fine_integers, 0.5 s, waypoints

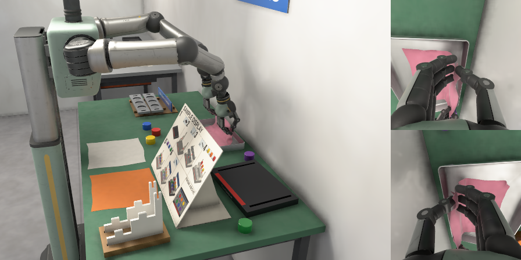R 681 -125 902, 25 0 -97, -97 0 -25, 0, tips 0 -8 143, 23 7 146, 0 10 147, -23 6 145. L 680 76 916, 26 0 -97, 97 1 26, 0, tips 0 7 143, 23 -7 145, 0 -10 146, -23 -7 146. Base. Camera 90 -1537 1617, 26 87 -43, 96 -28 1
68104,-12540,90225,-20881,20813,-2691,0,0,-776,14284,2303,729,14566,0,976,14673,-2303,607,14521,68004,7649,91645,20686,20928,2783,0,0,721,14298,2303,-691,14488,0,-996,14619,-2303,-702,14569,0,0,0

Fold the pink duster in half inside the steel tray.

68699,-12530,89738,-20865,20796,-2721,0,0,-574,14172,2303,730,14572,0,743,14503,-2303,617,14468,68550,7632,91081,20680,20907,2799,0,0,605,14256,2303,-680,14491,0,-795,14528,-2303,-677,14563,-1,-1,0
